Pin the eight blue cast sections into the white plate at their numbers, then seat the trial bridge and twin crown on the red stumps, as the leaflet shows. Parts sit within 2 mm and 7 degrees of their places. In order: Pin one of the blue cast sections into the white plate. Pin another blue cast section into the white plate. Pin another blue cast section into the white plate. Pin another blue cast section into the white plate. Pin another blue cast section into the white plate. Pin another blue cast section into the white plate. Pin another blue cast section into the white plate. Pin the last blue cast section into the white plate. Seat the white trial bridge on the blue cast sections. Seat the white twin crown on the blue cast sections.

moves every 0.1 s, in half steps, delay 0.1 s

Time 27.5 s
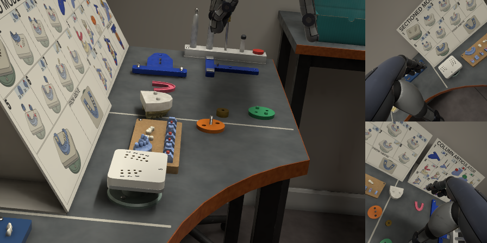C523 R532539544500600500402500518096t515488623i521606624m504606625r487607622l472604602e567504619 L530544441500600500598500482096t515512623i521394624m504394625r487393622l472396602e622521405

hold
Lm500502500
Li498500500m500519499r500511501l500502501
Li496500500m500544485r500542494l502524507
Li495500500m502555462r502563467l506554496
Lm502541456r503551448l507561468
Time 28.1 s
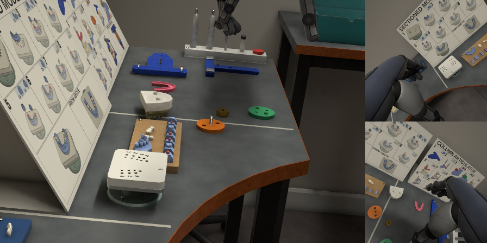C523 R532539544500600500402500518096t515488623i521606624m504606625r487607622l472604602e567504619 L530544441500600500598500482086t515512623i518395624m504428617r487423620l473411608e622521405

Li498500500m502518469l505539455
Ll501511465
Lm500501494l500500486
Lt500499500i500501500m500500495r500499495l500499493
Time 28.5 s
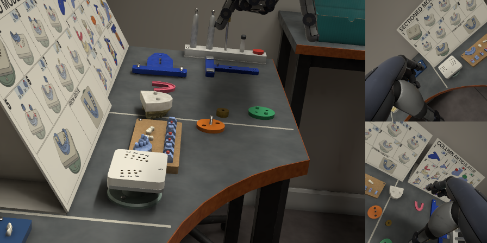C523 R532539544500600500402500518096t515488623i521606624m504606625r487607622l472604602e567504619 L530544441500600500598500482072t515512623i516395624m506457578r490461571l478462564e622521405

L493508510t500491501i500509501
L482520526500498500500t500487501i500511501
L467532544500494500500t500485501i500515501
L456544560500492500500t500487500i500514500
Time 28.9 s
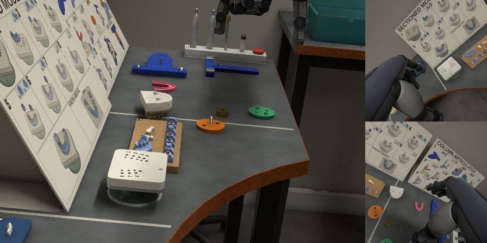C523 R532539544500600500402500518096t515488623i521606624m504606625r487607622l472604602e567504619 L527546445500600500599500483056t515502624i516405625m506457574r490460566l478461559e620521405

L456546562500492500500t500487500i500513500
L460542555500492500500t500486500i500512500
L464536547500492500500t500487500i500512500e449486509
L463538551501490503500t500490500i500512500e463434526
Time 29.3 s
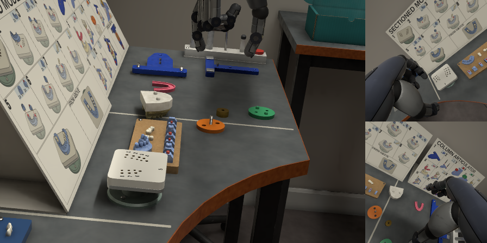C523 R532539544500600500402500518096t515488623i521606624m504606625r487607622l472604602e567504619 L518556457501600500599499489031t515485624i516422625m506457574r490460566l478461559e605525404

L461542559499490502500t500491500i500510500e458408541
L456546566499488502500t500493500i500504500e439422548
L449550568502488501500t500497500i499503500e424436556
L448552567502488501500t500501500i499501500e417442564
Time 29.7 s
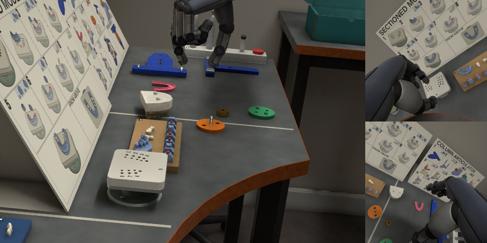C523 R532539544500600500402500518096t515488623i521606624m504606625r487607622l472604602e567504619 L509565469500600499600500497015t515475624i516432625m506457574r490460566l478461559e594509412

L450554566501488503500t500497499i500506499m500500499r500500499
L455560563501488503500t500498500i500501500m500500501r500500499
L461568559501488503500t500496499i500504499m500499500
L467574546500490500500t500500501i500498500m500500501r500500501
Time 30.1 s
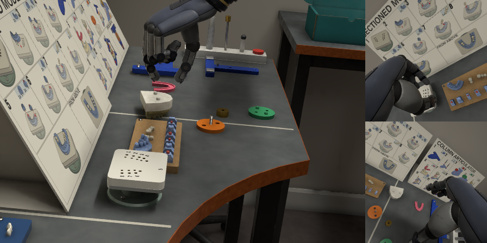C523 R532539544500600500402500518096t515488623i521606624m504606625r487607622l472604602e567504619 L499577483500600500600500506012t515473624i515435625m506457574r490460566l478461559e576499426

L476578530500492500500e436524539
L484568516e452534521
L494554506501498503500
L497536503
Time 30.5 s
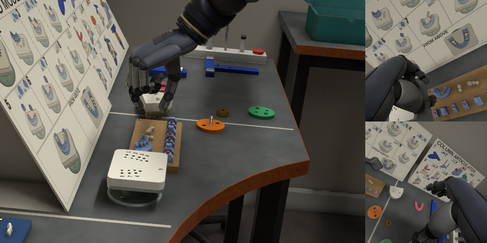C523 R532539544500600500402500518096t515488623i521606624m504606625r487607622l472604602e567504619 L494593489501600500599499510013t515473625i516434625m506457574r490460566l478461559e562503436

L499526502t500500499
L499516502
hold
hold
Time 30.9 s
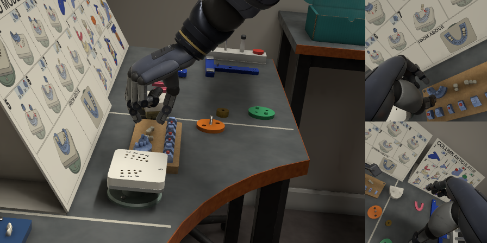C523 R532539544500600500402500518096t515488623i521606624m504606625r487607622l472604602e567504619 L494598490500600500599500511013t515473624i516434625m506457574r490460567l478461559e559506437

hold
hold
L501516498
L499534497500498500500
L499544497
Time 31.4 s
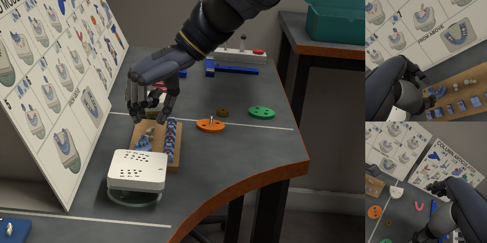C523 R532539544500600500402500518096t515488623i521606624m504606625r487607622l472604602e567504619 L494599489500600500599500511013t515473624i516434625m506457574r490460567l478461559e559506437

L500542500
L500532500
L500522500
L502514501
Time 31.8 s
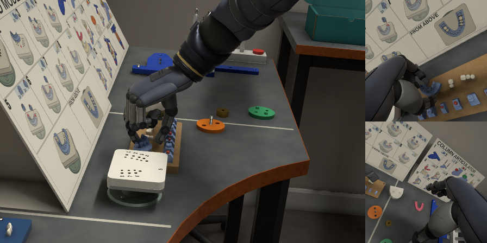C523 R532539544500600500402500518096t515488623i521606624m504606625r487607622l472604602e567504619 L494607489500600500599500512013t515473624i516434625m506457574r490460567l478461559e555511438

L502510501
hold
hold
hold
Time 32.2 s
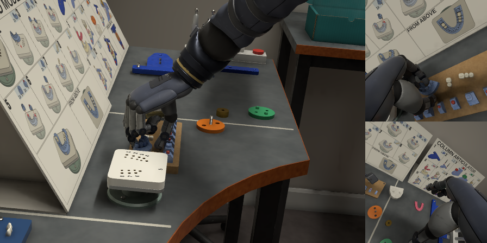C523 R532539544500600500402500518096t515488623i521606624m504606625r487607622l472604602e567504619 L494610489500600500599500512013t515473624i516434625m506457574r490460567l478461559e554512438

L500500500
L500502500
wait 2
Lt500498500i500502500r500500499
L500502500t500493499i500506499m500500497r500500497l501499498
Lt501491498i501508498
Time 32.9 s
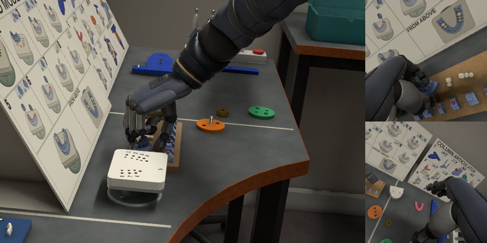C523 R532539544500600500402500518096t515488623i521606624m504606625r487607622l472604602e567504619 L494610489500600500599500512012t515472624i516434625m506457574r490460566l478461559e554513438

Lt501491498i501508498m500500497r500500497l501499497
Lm500500497r500500497
Lt500494499m500500497r500500497l500500498
Li500506499m500500497r500500497l500500498
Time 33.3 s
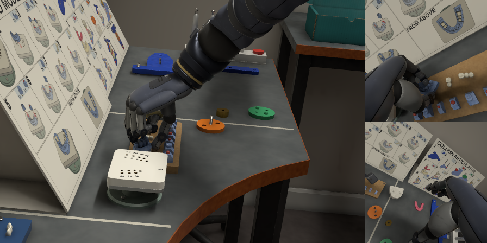C523 R532539544500600500402500518096t515488623i521606624m504606625r487607622l472604602e567504619 L494610489500600500599500512005t516468623i516438624m506457570r490460562l479460556e554513438

Lm500500497r500500497l500500498
L500500500t500493498i501507498m500500497l500499498
L501492498i501507498m500500497r500499497l500499498
L503482499
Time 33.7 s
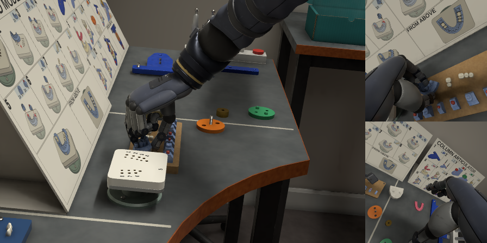C523 R532539544500600500402500518096t515488623i521606624m504606625r487607622l472604602e567504619 L494610489500600500599500512005t515468623i516439624m506457566r490460559l479459553e554513438

L502470501t501492498m500499498l500499498
L501462503m500499498r499499499
L499460502
L500464500
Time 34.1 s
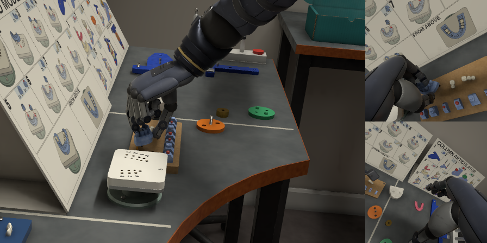C523 R532539544500600500402500518096t515488623i521606624m504606625r487607622l472604602e567504619 L494603489500600500599500512005t515467623i516439625m506456564r490458557l478458551e556509437

L500474500i501508498m500499499r500499499
L500486500
L500494500
hold
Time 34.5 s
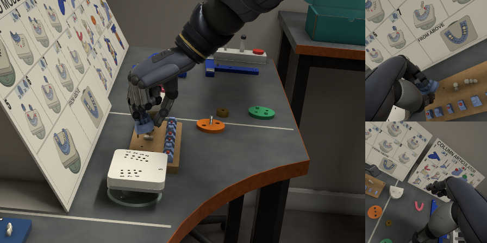C523 R532539544500600500402500518096t515488623i521606624m504606625r487607622l472604602e567504619 L494599489500600500599500512005t515467623i516439625m506455562r490458556l478458551e559507437

hold
L503470490499498504500
L504444474498498508500
L508450442496498511500
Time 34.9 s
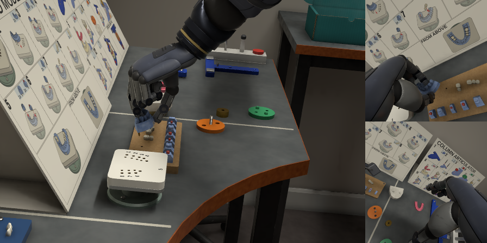C523 R532539544500600500402500518096t515488623i521606624m504606625r487607622l472604602e567504619 L494595488498600500599502512005t515467623i516439625m506455562r490458556l478458551e560506436

L512476409495498515500
L514492393495496515500
L512500395495496515500
L510510415496498511500
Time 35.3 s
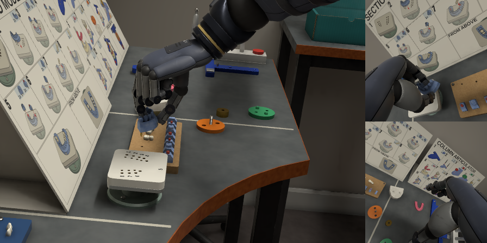C523 R532539544500600500402500518096t515488623i521606624m504606625r487607622l472604602e567504619 L496590469487599497598513514005t515467623i516439625m506455562r490458556l478458551e574509422

L509518438498500508500
L505522464
L503524484
L499522496e493504502
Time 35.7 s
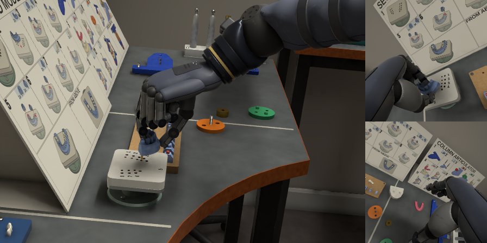C523 R532539544500600500402500518096t515488623i521606624m504606625r487607622l472604602e567504619 L497593457482598496597518514005t515467623i516439625m506455562r490458556l478458551e585520411

L501516498e492500504
L500508500499498502500
hold
L500498500500500500500
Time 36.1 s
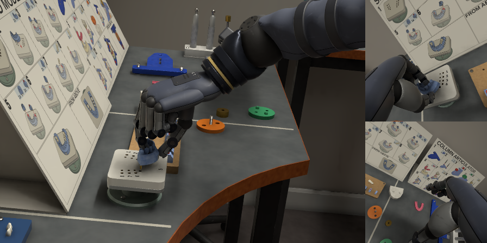C523 R532539544500600500402500518096t515488623i521606624m504606625r487607622l472604602e567504619 L497596457482598495597519515005t515467623i516439625m506455562r490458556l478458551e584521411

hold
hold
L502502501
L502506501
L502508501
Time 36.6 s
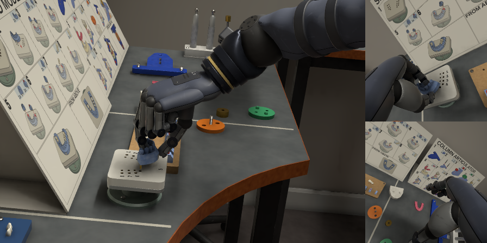C523 R532539544500600500402500518096t515488623i521606624m504606625r487607622l472604602e567504619 L497596457482598495597518514005t515467623i516439625m506455562r490458556l478458551e584521411

L499506502
L499506502
L500506500
L500508500
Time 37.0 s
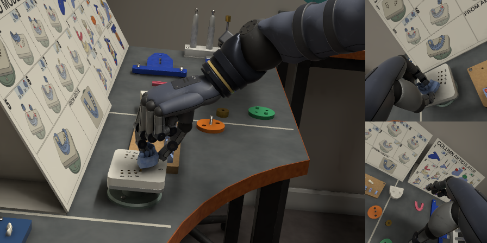C523 R532539544500600500402500518096t515488623i521606624m504606625r487607622l472604602e567504619 L497598457482598495597518515005t515467623i516439625m506455562r490458556l478458551e583522411

L500508500
L500506500
L500504500
hold
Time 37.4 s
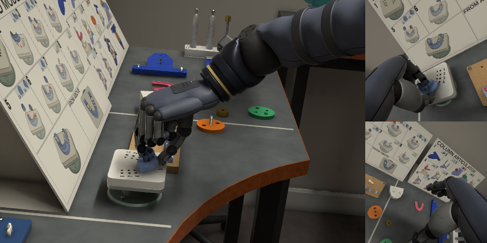C523 R532539544500600500402500518096t515488623i521606624m504606625r487607622l472604602e567504619 L497600457482598495597518515005t515467623i516439625m506455562r490458556l478458551e583522411

L502502501
hold
hold
Lt500495499i501507498
Lt500498500i500502500
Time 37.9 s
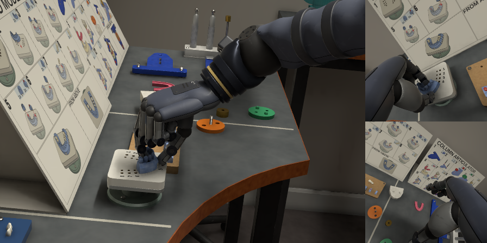C523 R532539544500600500402500518096t515488623i521606624m504606625r487607622l472604602e567504619 L497600457482598495597518515004t515466623i516439625m506455562r490458556l478458551e583523411

Lt500501500i500499500
Lt500503500i500498500
Lt500504500i500497500
Lt500504500
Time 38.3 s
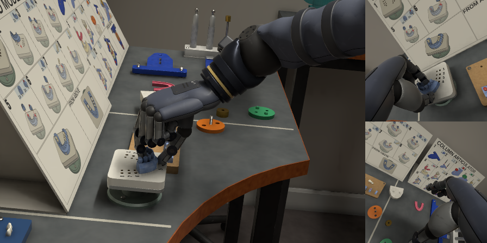C523 R532539544500600500402500518096t515488623i521606624m504606625r487607622l472604602e567504619 L497600457482598495597518515006t515466623i515437625m506455562r490458556l478458551e583523411

Lt500504501
Lt500505501
hold
Lt500505501
Lt500506501
hold
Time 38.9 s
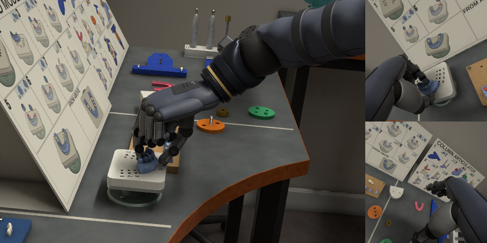C523 R532539544500600500402500518096t515488623i521606624m504606625r487607622l472604602e567504619 L497600457482598495597518515009t515469623i515435625m506455562r490458556l478458551e582523411

Lt500506501
hold
Lt500506501
L500500500
L500490500
L501476503
L502456515500502500500t500500501i500499500m500500502r500501502l500501501
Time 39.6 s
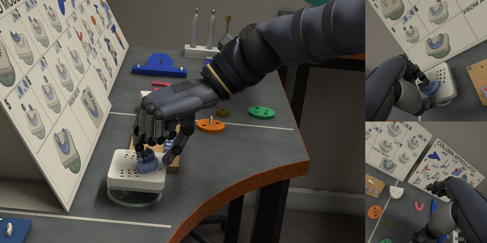C523 R532539544500600500402500518096t515488623i521606624m504606625r487607622l472604602e567504619 L497598457482598495597518515015t515475624i515435625m506455562r490458556l478458551e583522411

L506448533501504498500m500503504r500503503l500501503
L511464564502508494500t500498500i500498500m500501505r500502506l500501503
L513488592502512488500t500499500m500501508r500501504l501502506
L513502605502516486500r500500503l500501503
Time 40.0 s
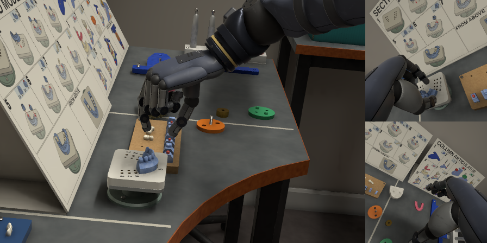C523 R532539544500600500402500518096t515488623i521606624m504606625r487607622l472604602e567504619 L499590466485599497598515511014t515474624i515433625m507457567r490460561l478459554e582516414

L515506605502516486500m500500505r500500502l500500503
L517520593504514489500r500500502l500500502
L515534580504514489500m500500502r500500502l501501502
L509544551502510492500r500500502l501500501
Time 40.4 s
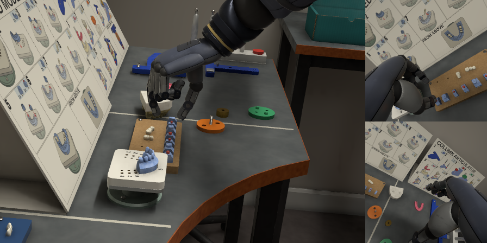C523 R532539544500600500402500518096t515488623i521606624m504606625r487607622l472604602e567504619 L503594488494600499600506500014t515474624i515432625m507457573r490460564l478461558e569506427

L502544526501506496500r500500502l501500501
L500536508
L500524500
L501512498
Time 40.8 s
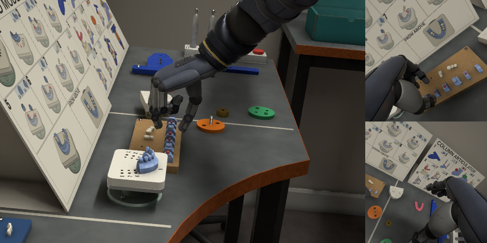C523 R532539544500600500402500518096t515488623i521606624m504606625r487607622l472604602e567504619 L503602493498600500600502496014t515474624i515432625m507457574r490460566l479461559e561509432

hold
hold
hold
L500514500
L501528503
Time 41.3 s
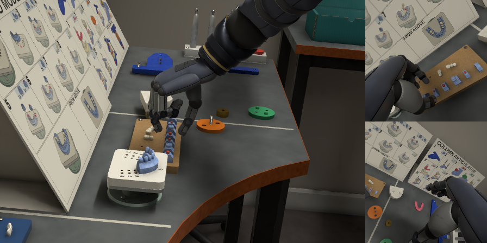C523 R532539544500600500402500518096t515488623i521606624m504606625r487607622l472604602e567504619 L503603493497600500600503496014t515474624i515432625m507457574r490460566l479461559e560510432

L501532503
L500524500
L500516500
L500510500
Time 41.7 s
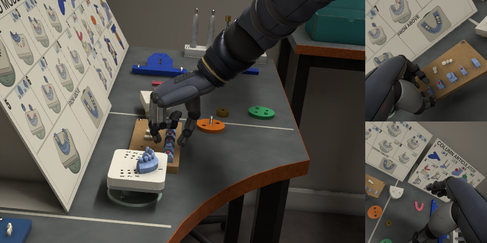C523 R532539544500600500402500518096t515488623i521606624m504606625r487607622l472604602e567504619 L503609493497600500600503496014t515474624i515432625m507457574r490460566l479461559e558513433

hold
hold
Lt500495500i500504500
Li500505500
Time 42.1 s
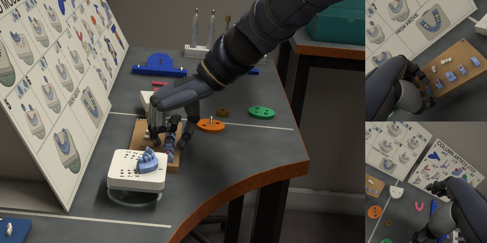C523 R532539544500600500402500518096t515488623i521606624m504606625r487607622l472604602e567504619 L503610493497600500600503496014t515473624i515433625m507457574r490460566l479461559e557514433

Lt500495500i500505500
Lt500500499i500506500
Li500506500
Li501506500
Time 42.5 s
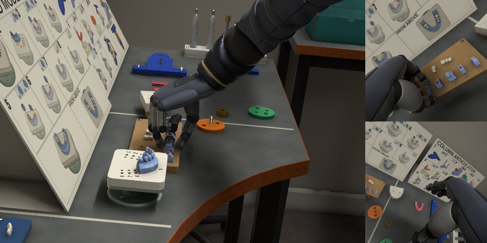C523 R532539544500600500402500518096t515488623i521606624m504606625r487607622l472604602e567504619 L503610493497600500600503496009t515471624i515438626m507457574r490460566l479461559e557514433

Li501507499
L503502499501500498500i501504499
Lt500495500i501507498m500500499r500500499l500500499
Lt500493499i501509497m500500497r500500497l500500497
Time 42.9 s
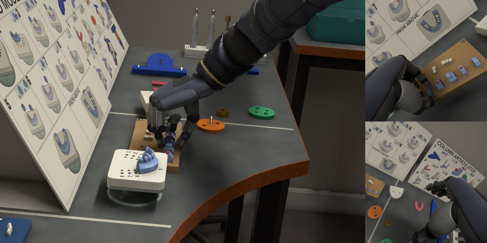C523 R532539544500600500402500518096t515488623i521606624m504606625r487607622l472604602e567504619 L503610493497600500600503496008t515472624i516441626m507457574r490460566l479461559e557514433

hold
L502502501t501493498i502510497m500500497r500500497
Lm500500497r500500497l501499498
Lm500500497l501499498
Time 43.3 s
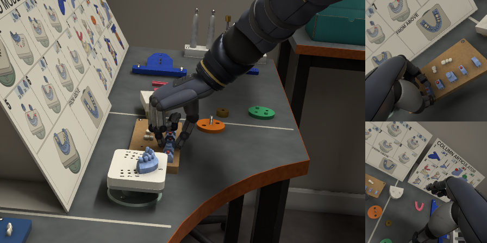C523 R532539544500600500402500518096t515488623i521606624m504606625r487607622l472604602e567504619 L503610493498600500600502496006t515470624i516441626m507457570r490460562l479461556e557514433

Lt500494499i501509497m500500497r500500497l500499498
hold
L500500500m500500497r500499498l500500498
L498496499
L498488499
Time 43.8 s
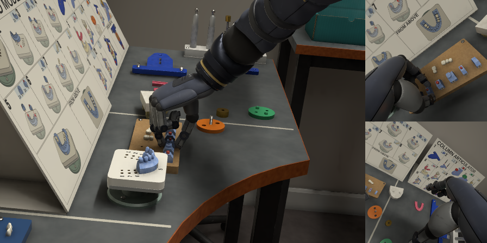C523 R532539544500600500402500518096t515488623i521606624m504606625r487607622l472604602e567504619 L503610493498600500600502496006t515470624i516442626m507456566r490460559l479460553e557514433

L499476502t501493498m500499499r499499499l500499499
L499466502
L500458500
L500460500
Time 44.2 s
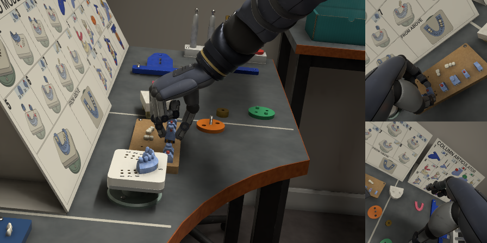C523 R532539544500600500402500518096t515488623i521606624m504606625r487607622l472604602e567504619 L503604493498600500600502496007t515471624i516442626m507455565r490459558l478459552e559511433

L502466501
L502480501
hold
hold
